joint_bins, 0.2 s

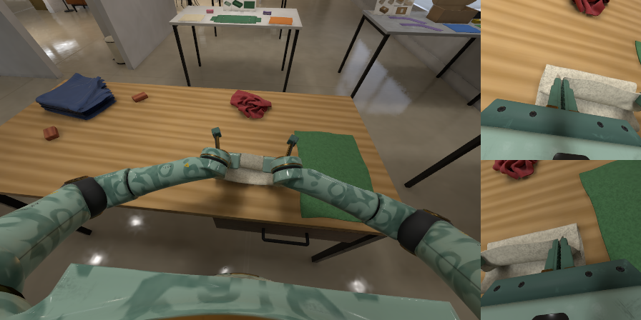R joints 45 26 -70 105 34 -97 -77, 511 -96 910, 69 -3 -72, -5 -100 -1, 4. L joints 48 27 -73 104 35 -89 -83, 520 85 911, 69 -6 -72, -7 -100 1, 4. Torso joints 393. Base. Camera 122 6 1422, 60 5 -80, 8 -100 0

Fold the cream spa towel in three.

120 131 121 133 104 132 137 4 120 132 122 133 104 134 136 3 128 128 128 128
